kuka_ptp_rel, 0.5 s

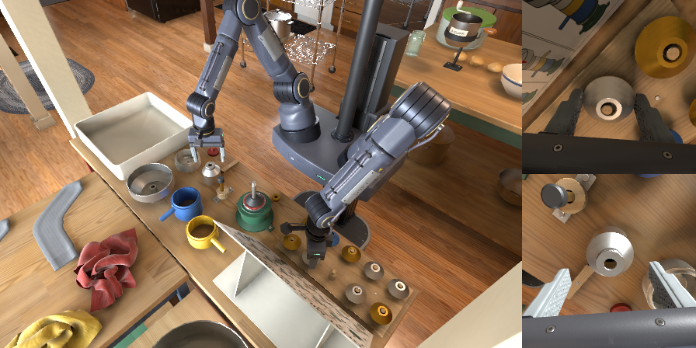R joints -5 26 -12 109 -21 45 -36, 429 -260 891, 0 0 -100, 71 -71 0, 86. L joints 3 38 -1 109 -34 36 -25, 438 225 817, 0 0 -100, -76 -65 0, 57. Torso joints 493. Base. Camera 883 454 1670, -49 -49 -72, -70 71 0

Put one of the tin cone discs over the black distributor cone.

L: PTP_REL {A1 -1.10, A2 -3.63, A3 1.52, A4 -0.17, A5 1.89, A6 4.36, A7 -0.61}
L: GRIP(52.1)
